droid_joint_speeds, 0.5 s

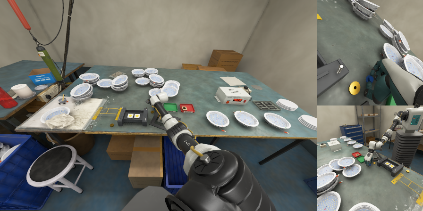R joints 38 32 54 21 -55 8, 581 -553 0, 0 0 -100, 91 -42 0, 9, tips 17 30 107, 18 64 108, 6 43 74, -10 40 66, -21 39 59. Torso joints 296. Base. Head -45 38. Camera 90 -66 643, 51 -55 -66, -70 -71 5

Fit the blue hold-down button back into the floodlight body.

[0.00, 0.00, 0.00, 0.00, 0.00, 0.00, 0.96, 0.000, 0.004, -0.002, 0.000, -0.008, -0.001, 0.000, 0.000, 0.000, 0.000, 0.000, 0.000, 0.000, 0.000, 0.000, 0.000, 0.000, 0.000, 0.000, 0.00, 0.00]
